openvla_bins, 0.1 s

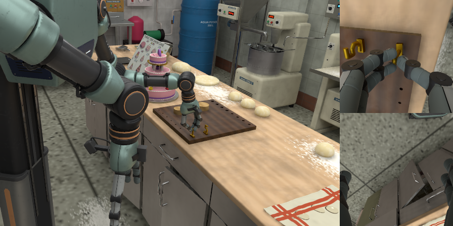R -99 183 696, -6 91 41, 13 -40 90, 126, tips 0 -75 146, 12 74 147, -12 74 147. L 101 69 1464, 13 86 50, -87 34 -36, 0, tips 0 9 145, 12 -7 146, -12 -7 147. Base. Camera 727, 6 -91 -41

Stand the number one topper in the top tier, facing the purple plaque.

128 128 128 128 128 128 255 128 128 128 128 128 128 128 128 128 128 127 128 128 128 128 0 128 128 128 128 128 128 128 128 128 128 128 128
